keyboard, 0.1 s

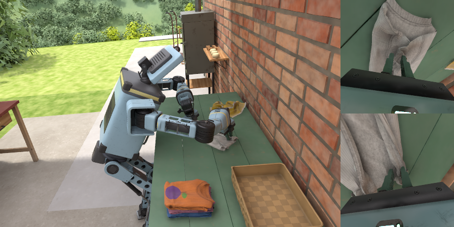R 310 908 1398, 24 95 19, 74 -31 60, 20. L 95 900 1556, 24 95 20, 73 -31 61, 20. Base. Camera 1717, -4 45 89, 100 9 0

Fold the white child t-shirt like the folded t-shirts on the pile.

R> a1 s2 k1 j2 z3 L> a1 s2 k2 j2 z3
